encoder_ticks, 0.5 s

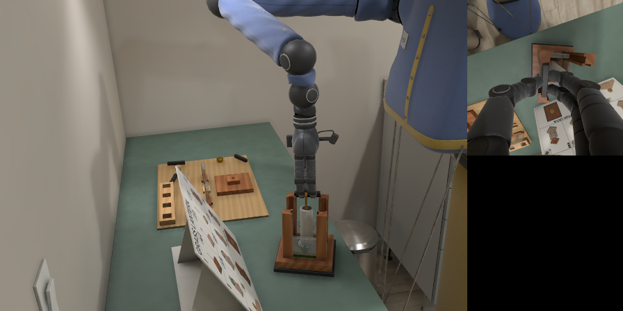R joints 95 11 -106 128 -69 -8 132, 462 112 194, -2 12 -99, 29 95 11, 7, tips 0 -15 176, 15 14 178, -15 14 178. Torso joints 879. Base. Camera 707 1293 850, -4 -91 -41, -100 7 -6
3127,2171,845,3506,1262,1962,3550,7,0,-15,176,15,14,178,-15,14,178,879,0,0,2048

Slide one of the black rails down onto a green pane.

3132,2155,840,3517,1249,1937,3575,0,0,-2,170,15,2,173,-15,4,174,879,0,0,2048
